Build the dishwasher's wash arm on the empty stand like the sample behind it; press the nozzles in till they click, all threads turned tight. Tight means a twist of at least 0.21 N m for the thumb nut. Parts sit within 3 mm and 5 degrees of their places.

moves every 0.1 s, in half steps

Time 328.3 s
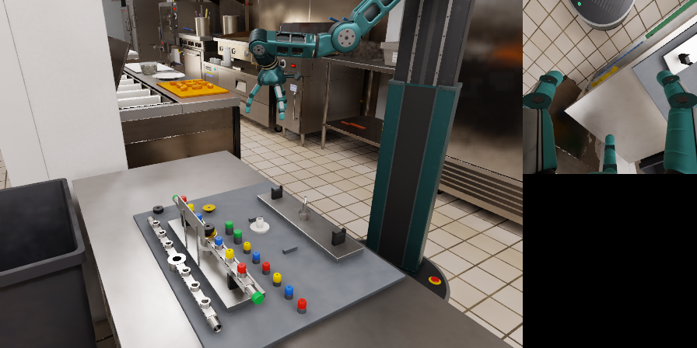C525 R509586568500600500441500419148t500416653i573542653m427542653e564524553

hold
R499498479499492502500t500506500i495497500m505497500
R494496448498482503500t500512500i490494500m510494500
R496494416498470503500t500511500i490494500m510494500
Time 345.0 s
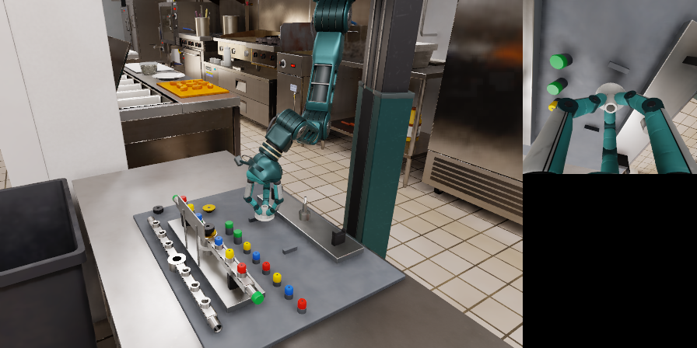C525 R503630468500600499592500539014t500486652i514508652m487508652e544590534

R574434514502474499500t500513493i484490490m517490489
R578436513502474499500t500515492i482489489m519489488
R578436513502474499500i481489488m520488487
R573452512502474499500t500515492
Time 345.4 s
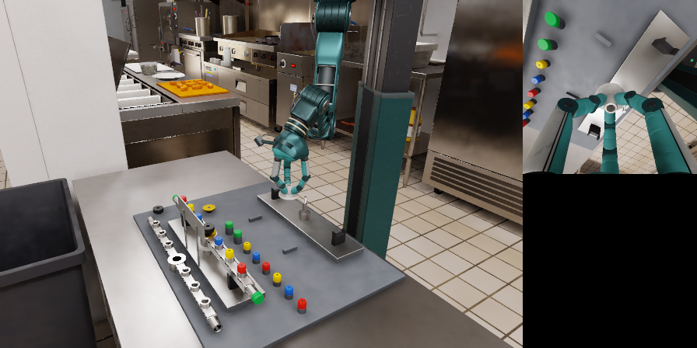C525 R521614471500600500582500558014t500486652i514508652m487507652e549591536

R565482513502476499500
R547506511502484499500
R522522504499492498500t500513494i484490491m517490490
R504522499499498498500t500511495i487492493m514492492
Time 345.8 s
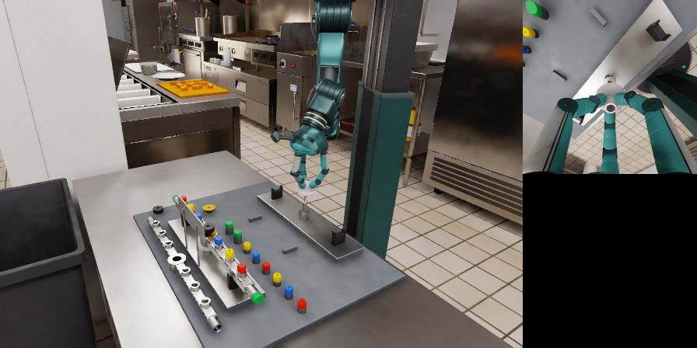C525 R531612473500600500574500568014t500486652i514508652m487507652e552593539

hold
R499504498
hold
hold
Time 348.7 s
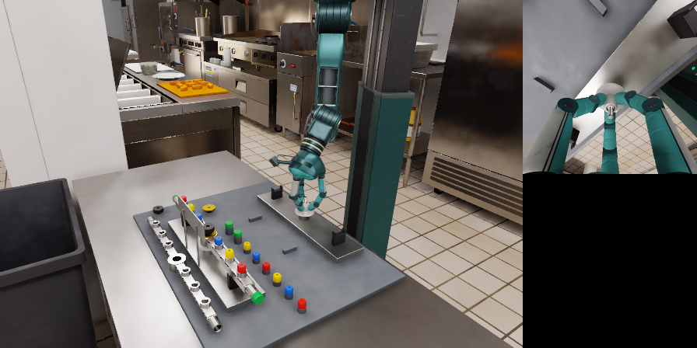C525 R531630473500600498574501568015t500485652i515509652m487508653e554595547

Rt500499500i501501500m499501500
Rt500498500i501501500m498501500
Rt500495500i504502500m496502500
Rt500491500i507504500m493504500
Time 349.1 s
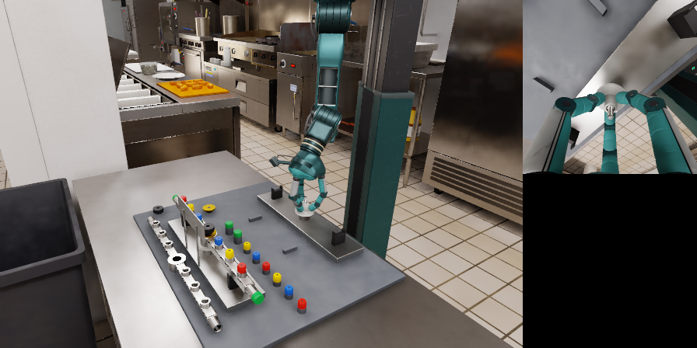C525 R531630473500600498574501568021t500482653i517510652m484509653e554595547

Rt500493500i505503500
hold
R499498498
R500478500
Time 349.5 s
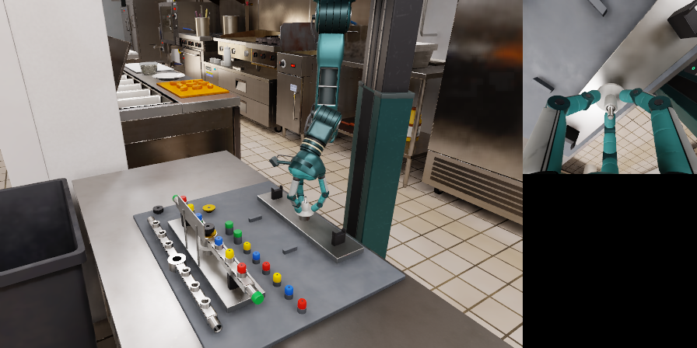C525 R531630473500600498574501568034t500475653i522513652m478513653e554595547

R498452501
R482440488500504500500
R459444470500508500500
R436456455499512498500
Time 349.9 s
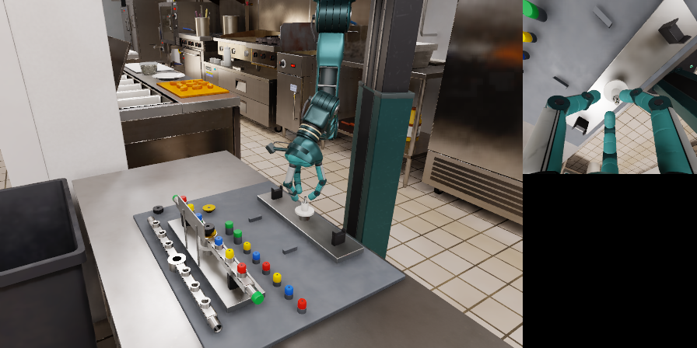C525 R527618470500600498576501566034t500475653i522513652m478513653e551593539

R420468449499516498500
R410472449497518500500
R408472453498518501500
R405470459498518501500
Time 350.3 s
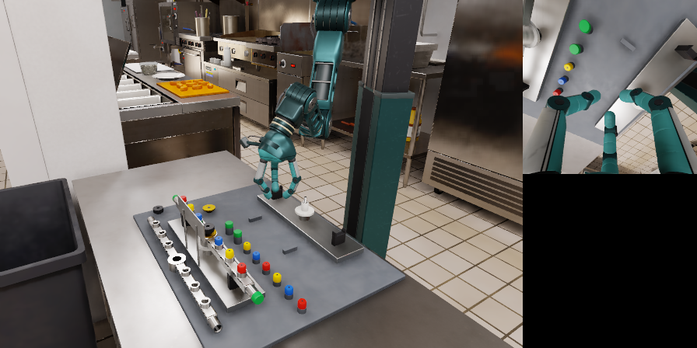C525 R510612460501600497582501557034t500475653i522513652m478513653e542586525

R404468465496520501500
R402466472496520501500
R403464478497518502500
R401462485497518502500
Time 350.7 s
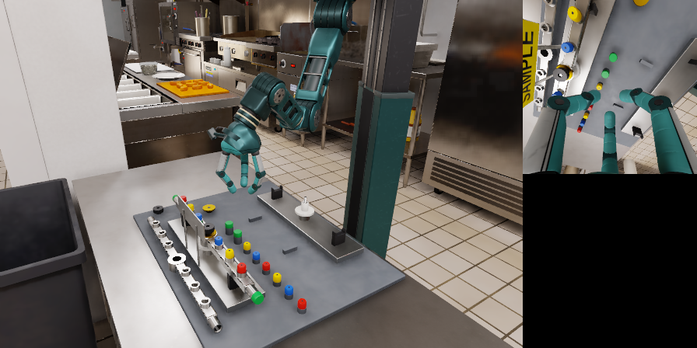C525 R486604452501600495590502543034t500475653i522513652m478513653e530576515

R400462490497518502500
R400462497496518501500
R402460503496518501500
R402458511498518501500
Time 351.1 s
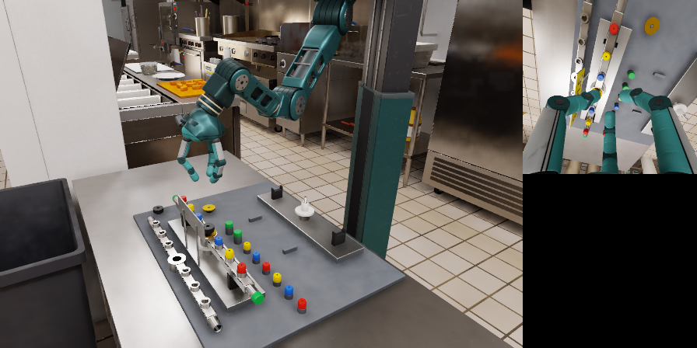C525 R464596451500600492596502530034t500475653i522513652m478513653e517565509

R403458515498518501500
R403458519497518502500
R406458523497516502500
R420464522498514501500
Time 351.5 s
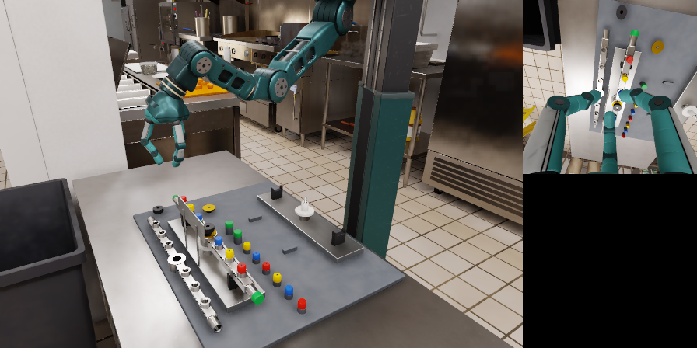C525 R443587455498600491599503517034t500475653i522513652m478513653e504552508

R436470521497512500500
R448476520498510501500
R454478518498508501500
R471486511
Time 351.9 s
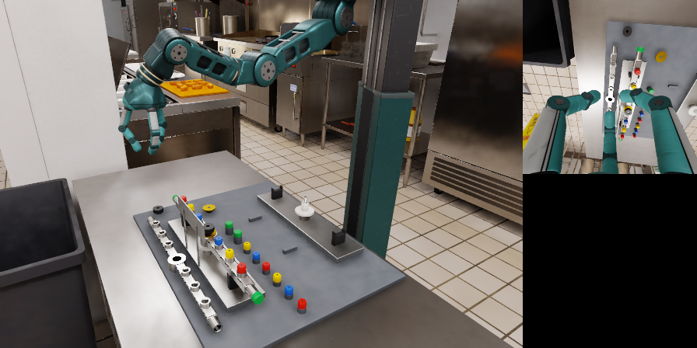C525 R430581460498599490600503509034t500475653i522513652m478513653e496541509

R491494504
hold
hold
hold
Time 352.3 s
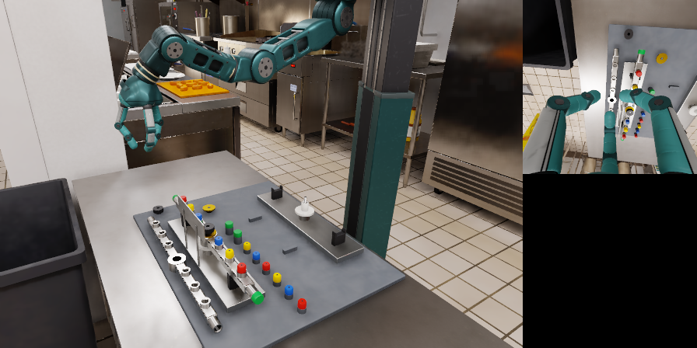C525 R429580460498599490600503508034t500475653i522513652m478513653e496541510

R500504500
R500514500e500514500
R500526500e500528500
R500538500e500538500
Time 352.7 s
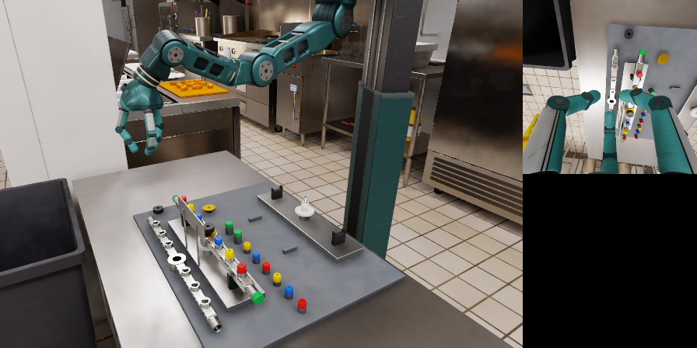C525 R429584460498599490600503508034t500475653i522513652m478513653e496544510

R499544498e500542500
R500554500e503548500
R500550500e503548500
R500544500e500544500
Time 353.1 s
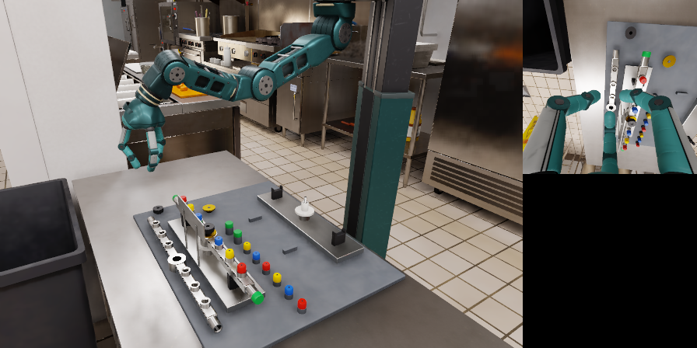C525 R429593460498599490600503508034t500475653i522513652m478513653e496554510

R500542500e500544500
R500544500e500546500
R500546500e500546500
R500544500e500544500
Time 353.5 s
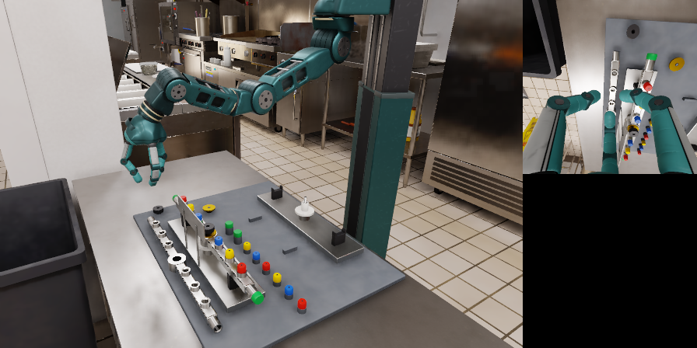C525 R429603460498599490600503508034t500475653i522513652m478513653e496564510

R501542502e500544500
R498538501e500542500
R498544501e500544500
R500544500e500544500
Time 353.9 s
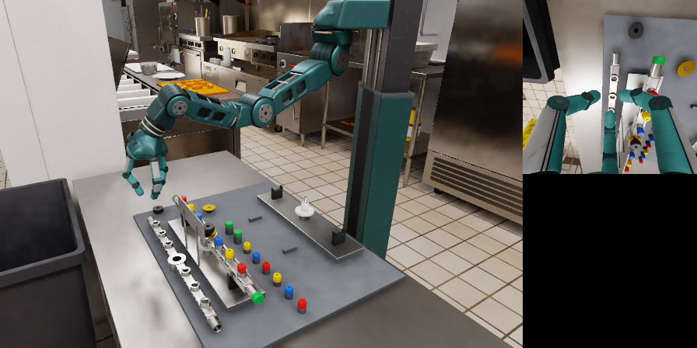C525 R429614460498599490600503508034t500475653i522513652m478513653e496573510

R500544500e502544499
R500542500e502544499
R500538500e500542500
R500528500e499538498
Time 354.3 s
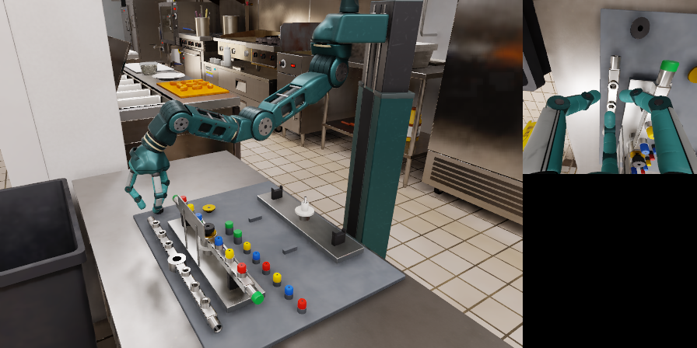C525 R429623460498599490600503508034t500475653i522513652m478513653e496583510

R500516500
hold
hold
hold
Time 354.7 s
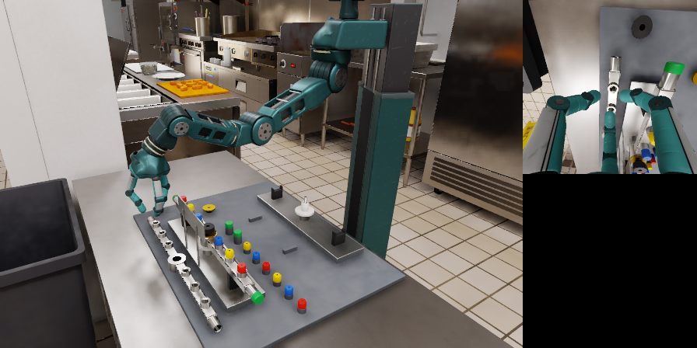C525 R429625460498599490600503508034t500475653i522513652m478513653e496585509

hold
R501516502501502502500
R502530503501504502500
R502534503
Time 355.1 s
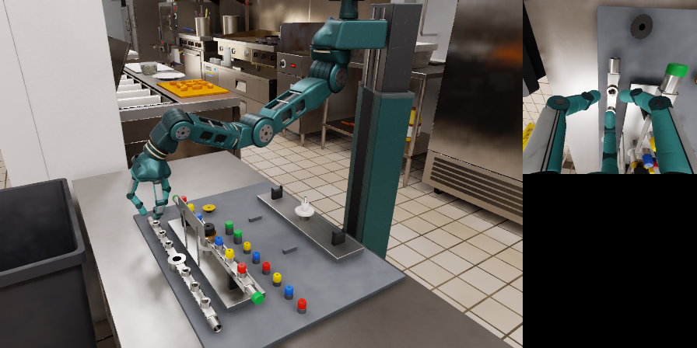C525 R429629460497599490600504507034t500475653i522513652m478513653e496587510

R502530503
R501526502
R500526500
R500520500
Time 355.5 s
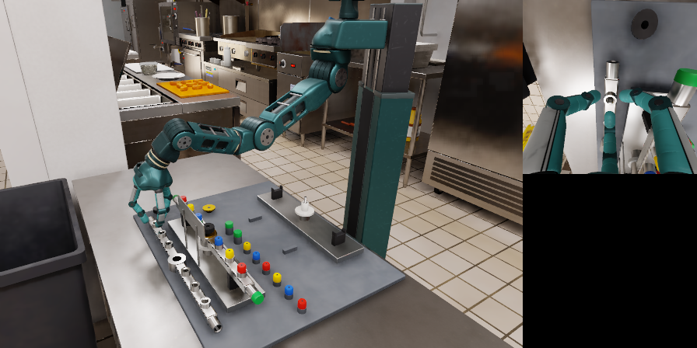C525 R429635461497599490600504507034t500475653i522513652m478513653e497590510

R501514502
R500508500
hold
hold
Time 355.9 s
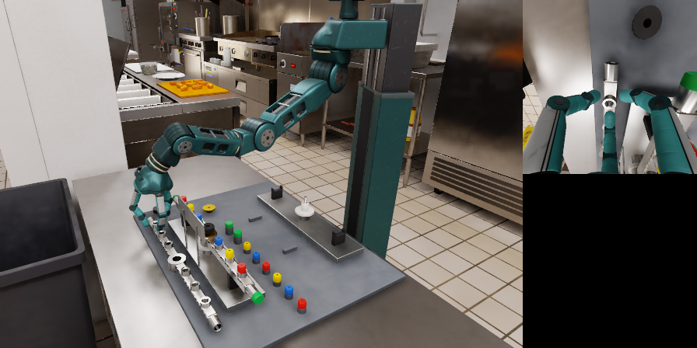C525 R429637461497599490600504507034t500475653i522513652m478513653e497591511

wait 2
Rt500505500i496497500m505497500
Ri492495500
Rt500505500i496498500m505497500
Rt500505500i496498500m505497500
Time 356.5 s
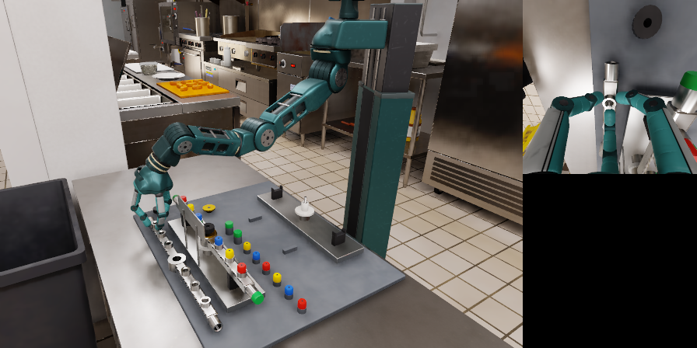C525 R429637461497599490600504507023t500480653i517510652m482510653e497591511

Rt500503499i497498499m504498499
Rt500506498i492496497m508496497
R500500500t500508496i489493494m510494494
Rt500509496m509495495
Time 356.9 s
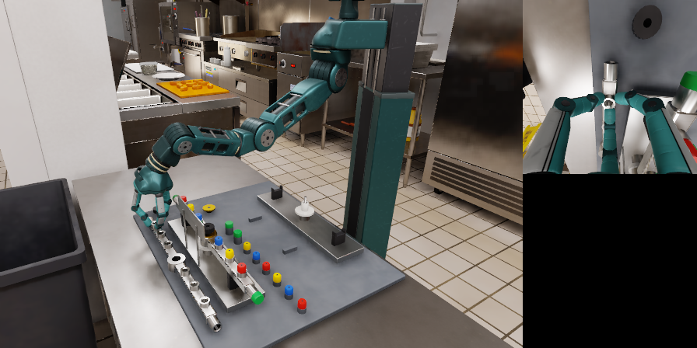C525 R429637461497599490600504507017t500482652i515509652m487508651e497590511

R494500509t500507497i491495496m506496497
R483500522498502501500t500506497i492495496m504498498
R473500534t500507497i491494496m505497498
R468500542t500508496i491494495m507496496
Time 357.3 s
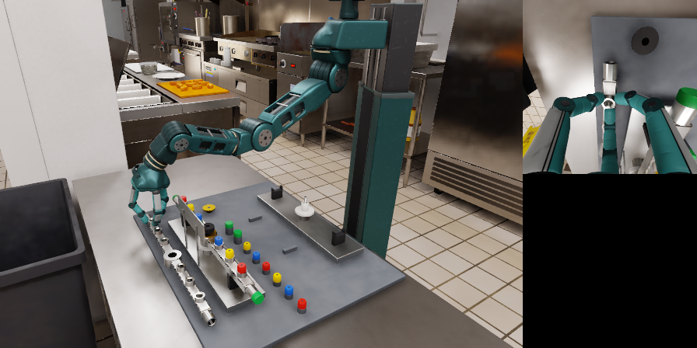C525 R425637465496599490600504506017t500482652i515509652m486508652e496591513

R468500545t500509496i490493495
R469500546t500508497i491494495m506496497
R470500548t500507497i492494496m505497498
R471500550t500506497i494495496m503497498
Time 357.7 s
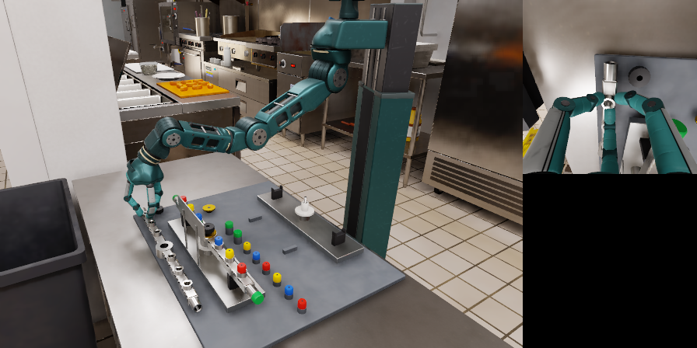C525 R419637475496599490600504506017t500482652i515509652m486508652e493592518

R471500550500502500500i494495496m504497498
R470498548i494494496m504497498
R470498548i494494496m504497498
R470500551i493494496m504496498
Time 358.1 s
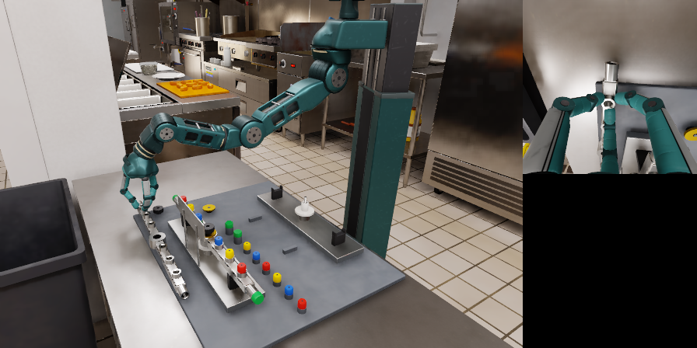C525 R413637486497599490600504505018t500482652i515509652m486508652e489592524

R472500544t500508497i492493495m505496497
R479500532i491492495m506495497
R488500521i492493495m505496497
R495500511i491492495m506495497
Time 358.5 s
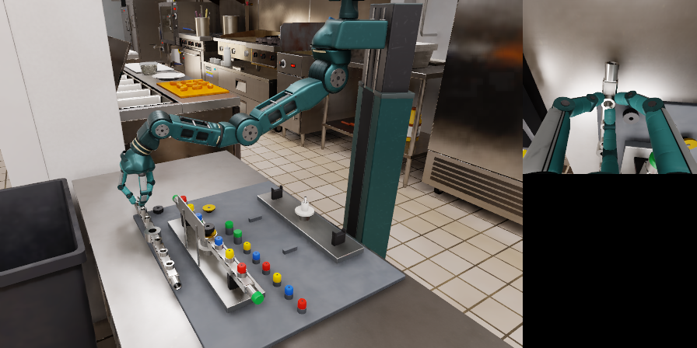C525 R409637492497599490600504505017t500482652i515509652m486508652e487592528

Rt500509496i491492494m507495496
Ri491491494m506495496
Ri491491494m506495496
Ri491491494m506495497
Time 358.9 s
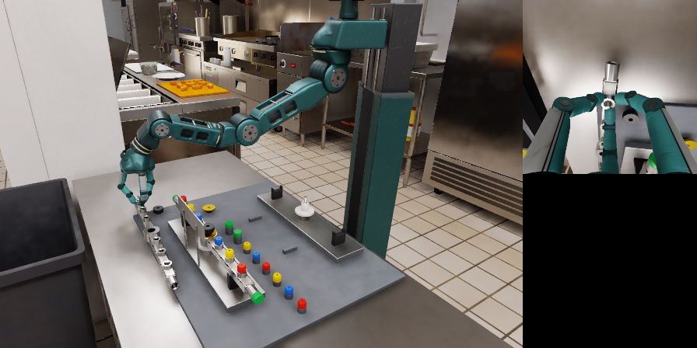C525 R409637492496599490600504505017t500482652i515509652m487508651e487592528

Ri491491494m505495497
R500500497500500500500i491491494m505495497
Ri491491494m505495497
Ri491491494m505495497
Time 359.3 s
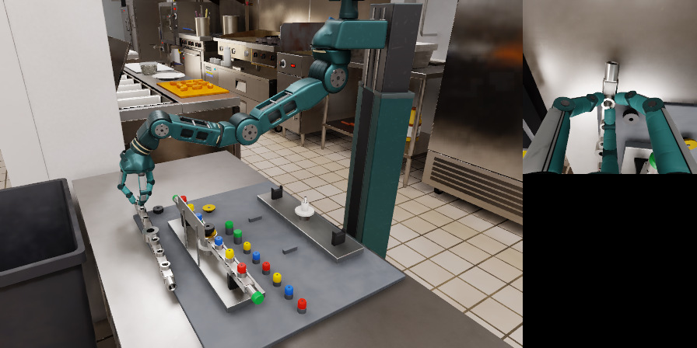C525 R409637492496599490600504504017t500482652i515509652m487508651e486592528

R500498500t500504498i495495497m503497498
Rt500501500i500500501m501500500
R500484500t500499500i501501500m499501500
R502464499t500499500i502501500m498501500
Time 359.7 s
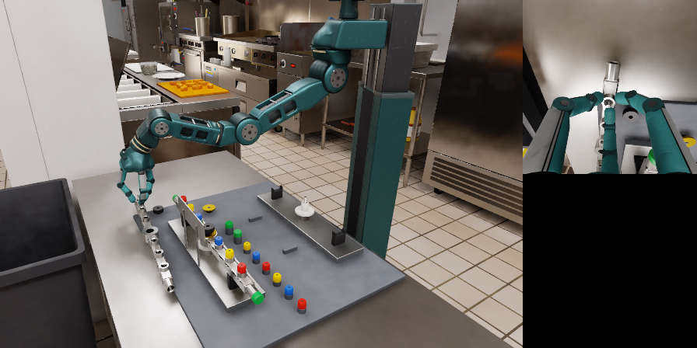C525 R409634492496599490600504504019t500481652i516509652m486508652e486591528

R512456482501494502500t500498500m498501500
R529468450504482502500t500493500i507504500m493504501
R541484427505474504500t500488500i511506500m488507501
R545496419505472504500t500485500i514508500m485509501
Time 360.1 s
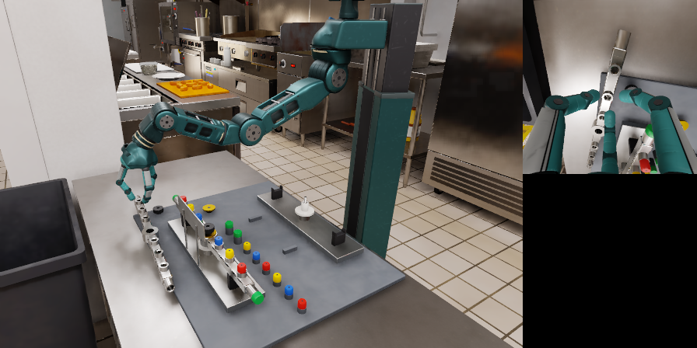C525 R416628480495600492598506519039t500471653i524514652m477513652e489590523

R547504418505472504500
R545502419505472504500m493504500
R545502422505472504500
R541502427503474505500
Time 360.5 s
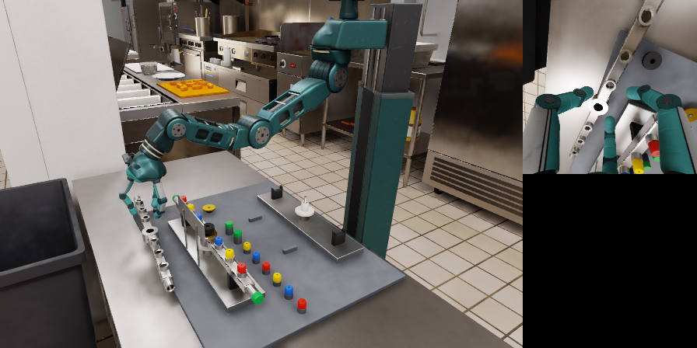C525 R425629463494600495592508539057t500463653i532518652m468518653e494589514

R534502441502480503500
R522502462501488502500
R511500480500492500500
R504500492500496500500
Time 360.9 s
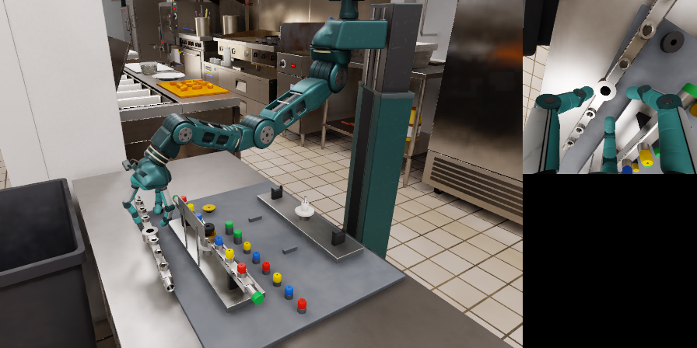C525 R430629455493600496587508548057t500463653i532518652m468519653e497588509

hold
hold
hold
hold
R495518496500504500500
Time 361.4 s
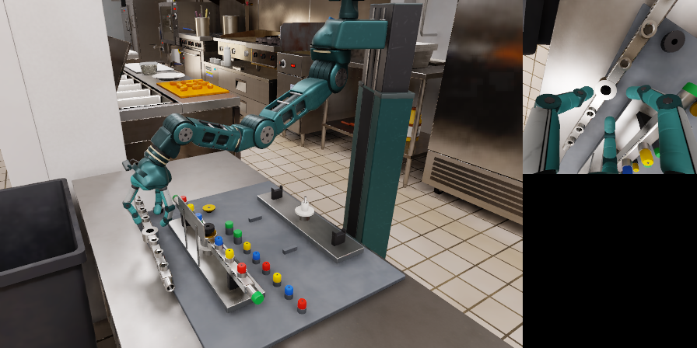C525 R430629455493600496588508548057t500463653i532518652m468519653e497588509

R490536493500508503500
R491540494500508503500
R496538498
R500530500
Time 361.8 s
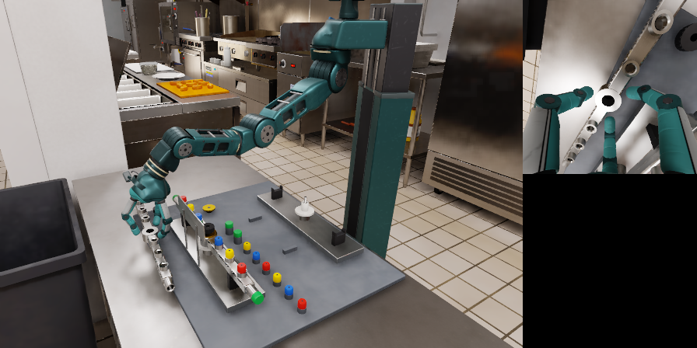C525 R428637454492600496590509543057t500463653i532518652m468519653e497587509

R500522500
R500512500
hold
hold
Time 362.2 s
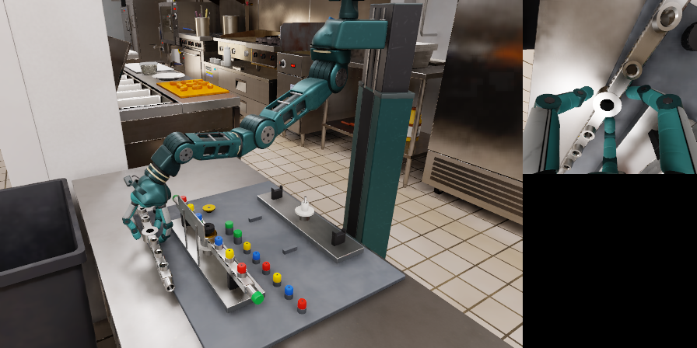C525 R428641454491600496590509543057t500463653i532518652m468519653e497588509

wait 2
Rt500506500i495497500m505497500
Rt500511500i491495500m510494500
Rt500512500i490494500m511494500
Rt500499500i490494500m510494500
